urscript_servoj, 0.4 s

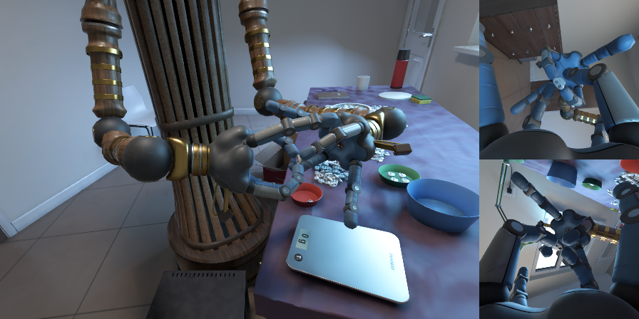R joints 63 16 -73 100 85 -65 -130, 659 2 218, 28 94 -21, -82 34 46, 18, tips 0 -18 163, 116 0 176, -1 20 163, -116 0 177. L joints -23 16 36 84 81 -99 134, 661 7 222, 7 -100 -1, 61 4 79, 26, tips 0 23 179, 142 0 162, 0 -23 179, -140 0 163. Torso joints 384. Camera 968 -260 446, -81 35 -48, 44 89 -9
servoj([1.1066, 0.2804, -1.2769, 1.7472, 1.4890, -1.1398, -2.2759]) # right
rq_move(232) # right
set_thumb([0.000, -0.018, 0.163]) # right
set_index([0.116, 0.000, 0.176]) # right
set_middle([-0.001, 0.020, 0.163]) # right
set_ring([-0.116, 0.000, 0.177]) # right
servoj([-0.4088, 0.2775, 0.6358, 1.4588, 1.4189, -1.7256, 2.3333]) # left
rq_move(220) # left
set_thumb([0.000, 0.023, 0.179]) # left
set_index([0.142, 0.000, 0.162]) # left
set_middle([0.000, -0.023, 0.179]) # left
set_ring([-0.140, 0.000, 0.163]) # left
set_torso([0.384])

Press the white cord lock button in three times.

rq_move(251) # right
set_thumb([0.000, -0.010, 0.157]) # right
set_middle([0.000, 0.007, 0.154]) # right
set_ring([-0.116, 0.000, 0.176]) # right
servoj([-0.4096, 0.2762, 0.6358, 1.4602, 1.4194, -1.7248, 2.3336]) # left
rq_move(229) # left
set_thumb([0.000, 0.022, 0.178]) # left
set_index([0.146, 0.000, 0.158]) # left
set_middle([0.000, -0.020, 0.177]) # left
set_ring([-0.146, 0.000, 0.157]) # left
